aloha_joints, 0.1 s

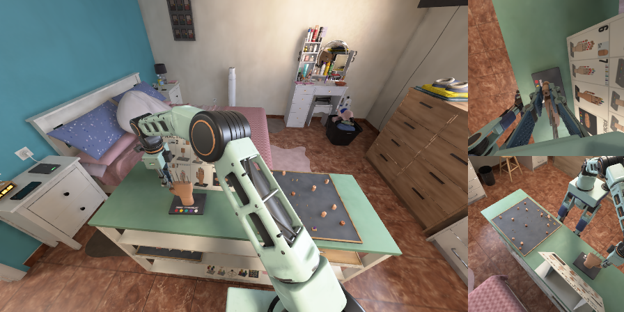R joints -37 51 23 64 -19 69 -35, 448 471 999, 0 0 -100, 100 6 0, 17. Torso joints 397. Base. Camera 5 142 1543, 76 6 -65, 8 -100 0
[-0.638, 0.885, 0.399, 1.115, -0.328, 1.201, -0.613, 0.12, 0.397, 0.000, 0.000, 0.000]

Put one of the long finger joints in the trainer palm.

[-0.638, 0.898, 0.394, 1.135, -0.333, 1.165, -0.608, 0.08, 0.397, 0.000, 0.000, 0.000]
